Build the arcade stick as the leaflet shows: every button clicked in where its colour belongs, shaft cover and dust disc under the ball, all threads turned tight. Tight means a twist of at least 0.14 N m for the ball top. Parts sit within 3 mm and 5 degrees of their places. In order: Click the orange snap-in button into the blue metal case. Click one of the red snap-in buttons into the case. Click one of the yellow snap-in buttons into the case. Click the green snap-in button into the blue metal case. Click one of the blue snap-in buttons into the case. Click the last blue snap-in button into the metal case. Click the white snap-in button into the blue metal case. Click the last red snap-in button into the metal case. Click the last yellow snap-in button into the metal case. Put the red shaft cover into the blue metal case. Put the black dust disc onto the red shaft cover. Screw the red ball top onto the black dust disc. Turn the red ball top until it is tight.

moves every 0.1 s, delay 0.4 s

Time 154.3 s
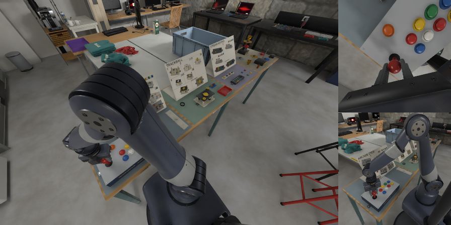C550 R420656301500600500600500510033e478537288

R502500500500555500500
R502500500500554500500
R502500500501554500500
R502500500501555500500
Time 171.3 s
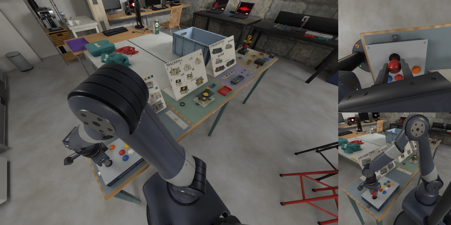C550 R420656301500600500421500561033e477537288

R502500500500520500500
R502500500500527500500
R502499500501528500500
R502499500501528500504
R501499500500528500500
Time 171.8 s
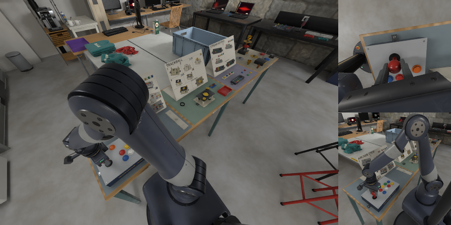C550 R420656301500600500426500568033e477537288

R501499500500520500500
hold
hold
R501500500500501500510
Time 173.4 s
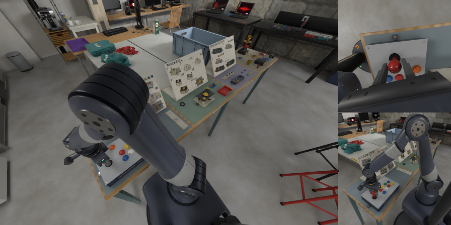C550 R420656301500600500421500562040e478537288

R502500500500500500493
hold
R502500500500500500493
R502500500500501500504
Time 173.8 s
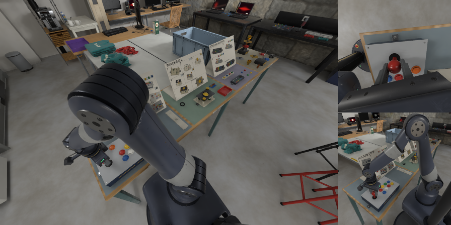C550 R420656301500600500421500561033e477537288

R502500500500509500500
R502500500500520500500
R502500500500526500500
R502500500500528500500
R502499500500529500504
R501499500500529500500
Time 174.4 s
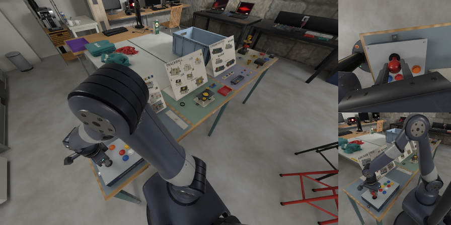C550 R420656302500600500424500565033e478537288

R501499500500520500500
hold
hold
R501499500500500500510
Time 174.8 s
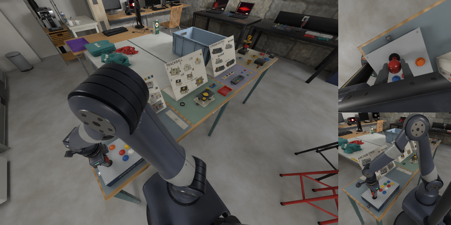C550 R420656302500600500453500589034e478537288

R501499500500500500507
hold
R501500500500487500500
R501500500500471500500
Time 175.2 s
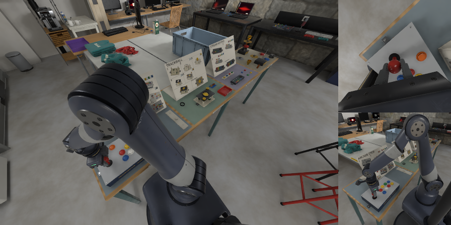C550 R420656301500600500469500595033e477537288

R501500500499462500500
R501499501499461500500
R501499501500473501500
R501499500500489501500
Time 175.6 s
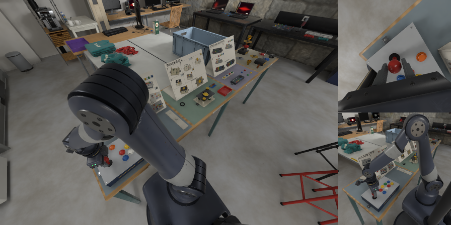C550 R420656301500600500462500593040e477537288

hold
R501500500500500500493
hold
R501499500500500500493
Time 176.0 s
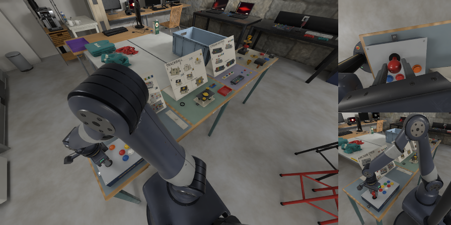C550 R420656302500600500422500563040e477537288

R502499500500500500493
hold
R502499500500501500493
R502499500500501500504
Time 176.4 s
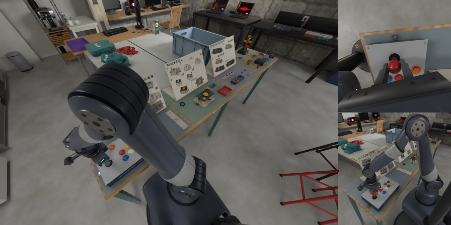C550 R420656301500600500421500561034e477537288

R502499500500509500500
R502499500500520500500
R502499500500527500500
R501499500500529500500
R501499500500529500504
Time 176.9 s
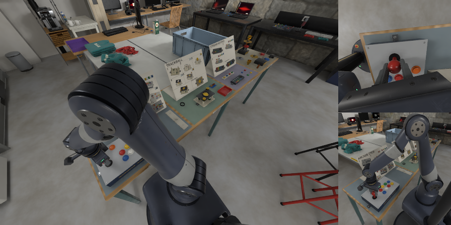C550 R420656302500600500424500565033e478537288

R501499500500528500500
R501500500500519500500
hold
R501500500500502500500
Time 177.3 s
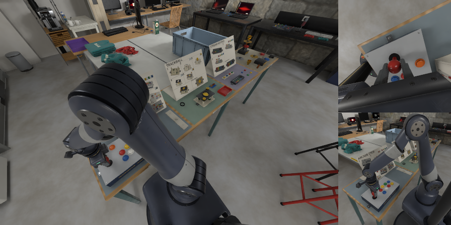C550 R420656302500600500449500586034e478537288

R501500500500501500504
hold
R501500500500500500510
R501500500500500500507
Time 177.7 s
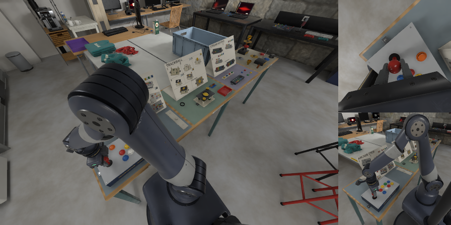C550 R420656301500600500469500595033e477537288

hold
hold
R501499500500499500500
R501499500500487500500
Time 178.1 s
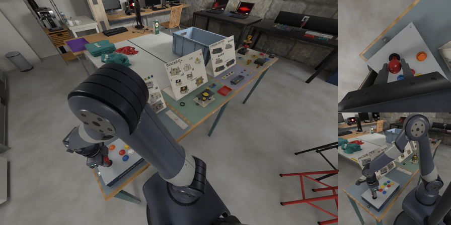C550 R420656301500600500469500595040e477537288

R501499501500471500500
R501499501500462500500
R501499500499461500500
R501499500499474500500
R501500501500489501500
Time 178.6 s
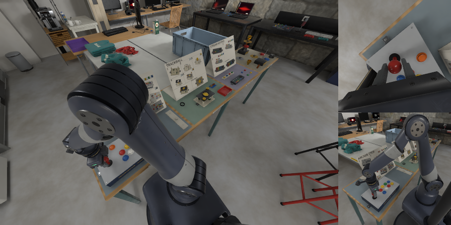C550 R420656301500600500462500593040e477537288

hold
R502499500500500500493
hold
hold
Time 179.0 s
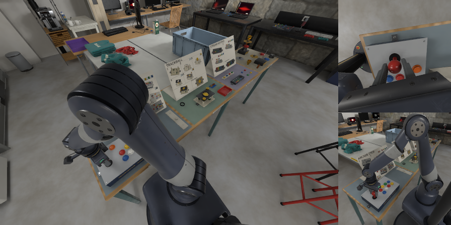C550 R420656302500600500421500562040e477537288

R501500500500500500493
hold
R501500500500500500493
R501500500500501500504
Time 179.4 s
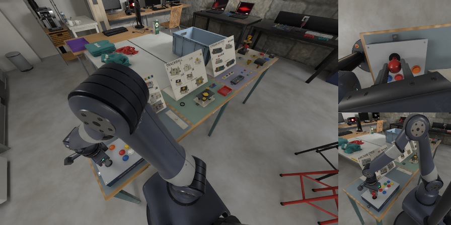C550 R420656302500600500421500561034e478537288

R501500500500509500500
R501500500500520500500
R501500500500526500500
R501500500500529500500
R501499500500529500504
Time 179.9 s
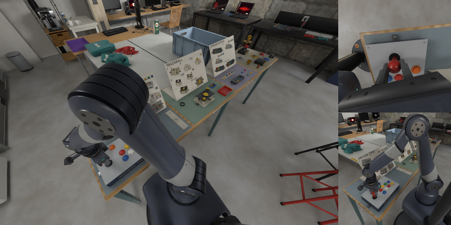C550 R420656302500600500421500561032e477537288

R501499500500527500500
R501499500500519500500
hold
hold
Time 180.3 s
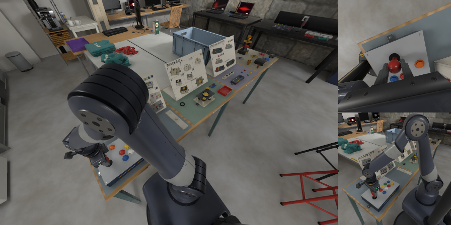C550 R420656302500600500450500586034e477537288

R501499500500500500510
R501499500500500500507
R501500500500499501500
R501500500500487501500
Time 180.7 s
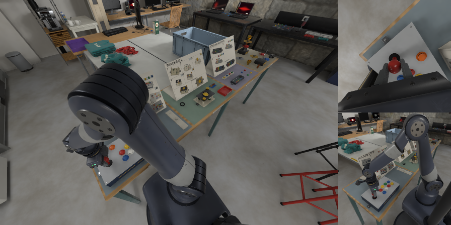C550 R420656301500600500469501595033e477537288

R501499500500471500500
R501499500500462500500
R501500501500461500500
R502500501500473500500
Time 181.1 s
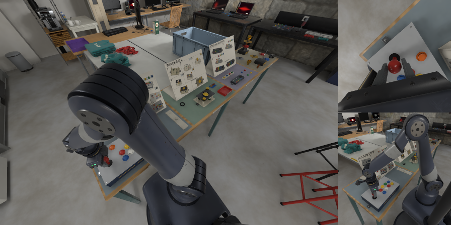C550 R420656301500600500469500595040e477537288

hold
R501499500
R501499500500500500493
hold
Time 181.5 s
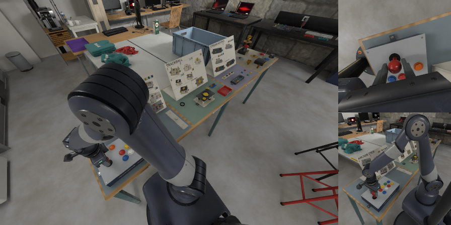C550 R420656301500600500428500569040e477537288

R501500500500500500493
hold
R502500500500501500493
R502500500500509500504
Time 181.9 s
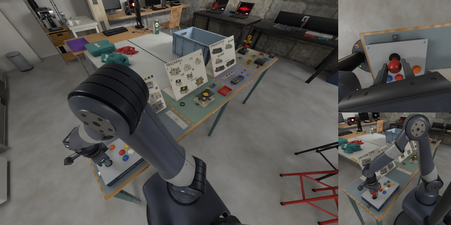C550 R420656302500600500421500562034e477537288

R502500500500520500500
R501500500500527500500
R501499500500529500500
R502499500500529500504
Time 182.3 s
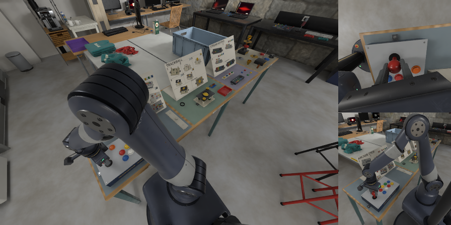C550 R420656302500600500422500563033e477537288

R502499500500528500500
R501499500500519500500
hold
hold
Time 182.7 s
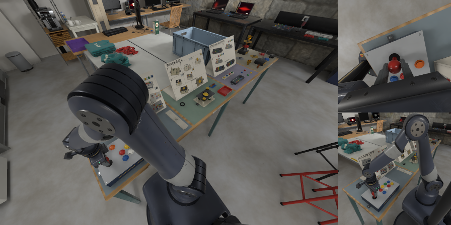C550 R420656302500600500445500583034e477537288

R501500500500500501510
R501500500500500501507
R501499500500499500500
R501499500500487500500
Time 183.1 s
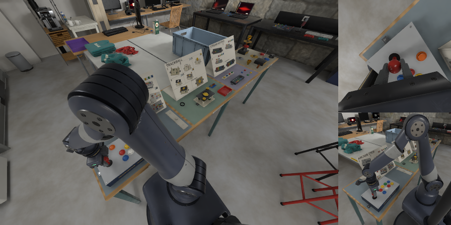C550 R420656302501600500470500595033e477537288

R501499500500471500500
R501499500500462500500
R501500501500461500500
R501500501499474500500
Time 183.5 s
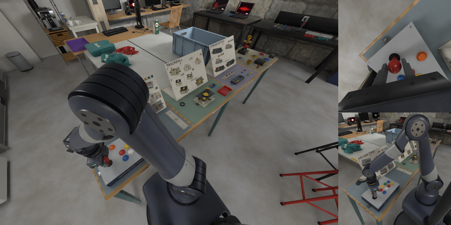C550 R420656301500600500469500595040e477537288

R501500500499489500500
R501499500
R501499500500500500493
hold
